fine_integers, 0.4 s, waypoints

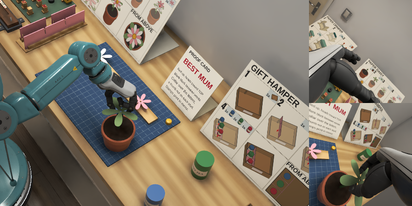R 247 -542 170, -9 -9 -99, 45 -89 4, 19, tips 15 23 124, 16 70 126, 6 43 73. L 390 87 330, 46 -88 -7, -88 -47 3, 96, tips 15 12 123, 21 -106 124, 4 -106 125. Base. Camera -406 -970 1236, 55 27 -79, 58 -80 12
24681,-54236,16991,29892,7089,-1659,1934,1531,2259,12414,1559,7046,12551,615,4341,7261,38996,8656,32969,16230,-9477,14936,9600,1513,1192,12311,2123,-10562,12426,405,-10616,12531,0,0,0

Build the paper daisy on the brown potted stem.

24668,-54218,16653,29891,7174,-1640,1778,1531,2388,12414,1549,6932,12552,608,4346,7329,38999,8653,32967,16230,-9478,14936,9600,1513,1192,12312,2123,-10561,12426,405,-10614,12531,-14,-29,-4
